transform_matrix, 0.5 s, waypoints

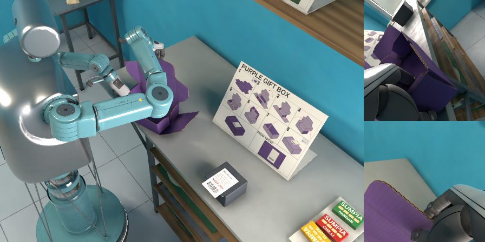R 521 39 1044, 0 -1 -100, 94 33 0, 0, tips 18 39 123, 22 50 124, 6 51 125. L 386 107 826, 16 7 -98, -38 93 0, 21, tips 16 -39 122, 21 -71 125, 5 -78 124. Base. Camera -55 -1108 2091, 35 57 -74, 85 -53 -1
right matrix: -0.332 0.943 -0.001 0.521 0.943 0.332 -0.007 0.039 -0.006 -0.003 -1.000 1.044; gripper: 0.000; thumb: 0.018 0.039 0.123; index: 0.022 0.050 0.124; middle: 0.006 0.051 0.125
left matrix: -0.912 -0.378 0.160 0.386 -0.371 0.926 0.069 0.107 -0.174 0.003 -0.985 0.826; gripper: 0.021; thumb: 0.016 -0.039 0.122; index: 0.021 -0.071 0.125; middle: 0.005 -0.078 0.124
base: 0.000 0.000 0.000

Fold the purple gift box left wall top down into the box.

right matrix: -0.330 0.944 -0.008 0.520 0.944 0.330 -0.010 0.040 -0.007 -0.011 -1.000 1.037; gripper: 0.001; thumb: 0.026 0.068 0.109; index: 0.020 0.036 0.118; middle: 0.005 0.038 0.118
left matrix: -0.912 -0.377 0.160 0.386 -0.371 0.926 0.067 0.107 -0.173 0.002 -0.985 0.826; gripper: 0.002; thumb: 0.017 -0.055 0.117; index: 0.021 -0.059 0.122; middle: 0.005 -0.072 0.124
base: -0.001 0.000 0.000
